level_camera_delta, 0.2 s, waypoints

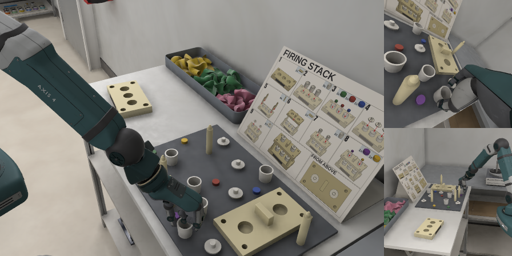R -17 645 526, 0 100 0, 96 0 -27, 19, tips 15 23 125, 15 71 126, 6 44 74. Base. Camera 688, 0 59 81, 100 0 0

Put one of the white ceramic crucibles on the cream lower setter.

R500492500500500500484t500508497i501489497m500500497 B500500500
